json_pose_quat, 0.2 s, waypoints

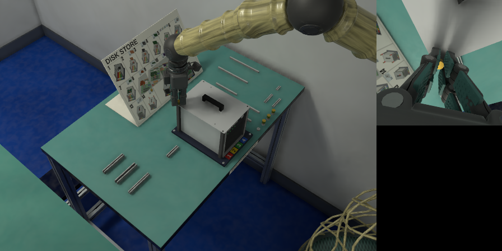R 830 -314 188, 1 1 -100, -29 96 0, 9. Base. Camera 699 627 1187, 6 -63 -77, -99 -10 0
{"arm": {"position": [0.830, -0.314, 0.188], "rotation": [0.003, -0.145, 0.989, 0.003], "gripper": 0.009}, "base": [0.000, 0.000, 0.000]}

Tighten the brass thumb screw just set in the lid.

{"arm": {"position": [0.829, -0.314, 0.190], "rotation": [0.003, 0.077, 0.997, -0.002], "gripper": 0.007}}
